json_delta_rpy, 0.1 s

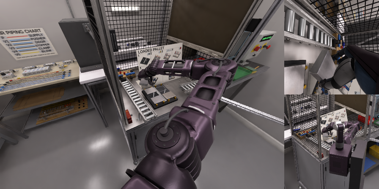R 360 -580 119, 4 -53 -85, 99 14 -3, 36, tips 14 6 105, 13 73 105, 5 38 53, -9 35 47, -18 35 43. Base. Head -60 43. Camera 91 -76 514, 36 -63 -68, -87 -50 0

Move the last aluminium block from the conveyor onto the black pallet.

{"arm": {"position": {"x": -6.8, "y": -6.3, "z": 0.3}, "rotation": {"roll": -0.2, "pitch": 0.1, "yaw": -3.7}, "grip": 0.26}}
